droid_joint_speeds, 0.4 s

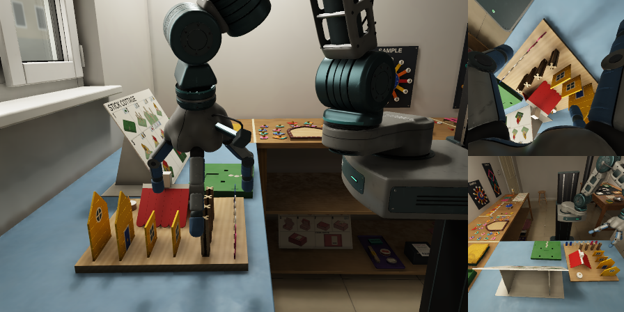R joints -36 -5 16 116 25 56 17, 477 223 163, 3 -29 -96, 100 8 0, 139, tips 0 -78 158, 124 0 138, 0 79 158, -124 0 138. Torso joints 580. Base. Camera 376 774 382, 8 -95 -29, -100 -8 -1

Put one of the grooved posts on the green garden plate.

[0.00, 0.01, 0.07, 0.03, -0.06, -0.10, 0.06, 0.35, 0.000, 0.032, 0.002, 0.000, 0.000, 0.000, 0.000, -0.033, 0.002, 0.000, 0.000, 0.000, 0.000, 0.000, 0.000, 0.000]
